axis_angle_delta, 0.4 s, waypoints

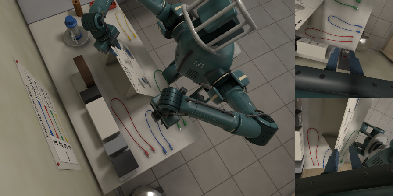R 394 -196 324, -32 16 -93, -86 -46 22, 26. L 408 179 372, 0 0 -100, 0 100 0, 25. Base. Camera 603 289 1134, -24 -25 -94, -84 53 7

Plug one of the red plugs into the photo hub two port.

right position: 2.1 -1.3 -0.7; rotation: -0.23 0.45 -0.86 28.4
left position: 0.0 0.0 0.0; rotation: -0.29 0.78 0.55 0.1
base: 0.0 0.0 0.0
